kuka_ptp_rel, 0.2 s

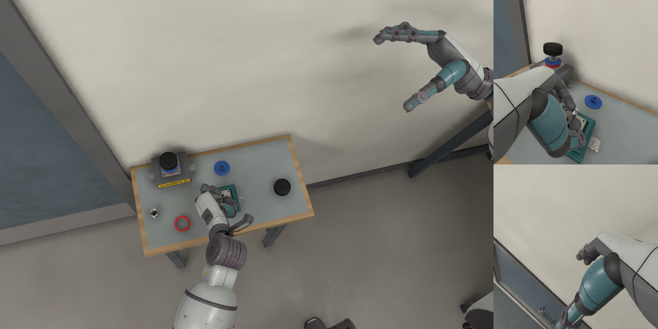R joints 30 51 10 128 -90 42 -113, 569 -240 610, 16 99 -5, 96 -15 23, 119, tips 21 -14 152, 30 130 154, 6 130 155. L joints 25 38 -39 116 8 -57 93, 640 97 44, 29 -56 -78, -89 -45 -1, 7, tips 25 -38 133, 26 -78 135, 9 -53 89. Torso joints 552. Camera 341 266 1284, 27 -21 -94, -48 -88 6

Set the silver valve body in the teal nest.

R: PTP_REL {A1 0.00, A2 0.00, A3 -0.04, A4 0.05, A5 -0.08, A6 -0.01, A7 0.08}
L: PTP_REL {A1 -0.58, A2 1.10, A3 0.59, A4 0.81, A5 0.63, A6 0.24, A7 0.02}
L: GRIP(13.1)
L: SET_thumb({thumb_x -1.1, thumb_y 6.4, thumb_z 0.3})
L: SET_index({index_x -1.1, index_y -5.1, index_z 0.0})
L: SET_middle({middle_x 0.0, middle_y -0.1, middle_z 2.0})
